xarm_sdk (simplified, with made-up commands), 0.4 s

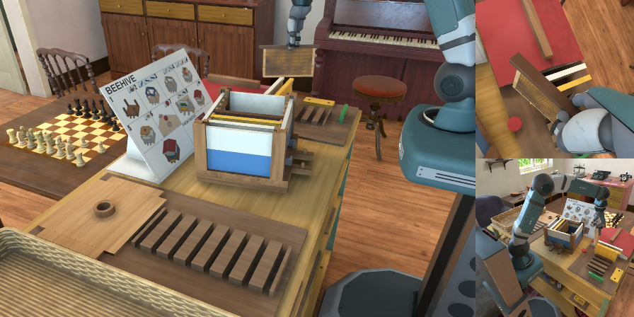R 518 -187 285, -27 54 -80, 36 -71 -60, 0, tips 25 77 97, 22 119 118, 5 40 64. Base. Camera 192 964 611, 35 -77 -53, -91 -42 0
arm.set_servo_cartesian([518.3, -187.2, 285.1, -143.0, 0.0, 27.0])
arm.set_gripper_position(0)
arm.move_thumb(24.7, 77.0, 96.9)
arm.move_index(22.3, 119.5, 117.7)
arm.move_middle(5.3, 40.4, 64.2)
base.move(0.0, 0.0, 0.0)

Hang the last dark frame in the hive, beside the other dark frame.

arm.set_servo_cartesian([510.9, -185.2, 288.6, -143.0, 0.0, 44.9])
arm.move_thumb(25.1, 81.5, 91.5)
arm.move_index(22.5, 116.3, 119.9)
arm.move_middle(5.3, 40.4, 63.5)
base.move(0.1, 0.0, 0.0)
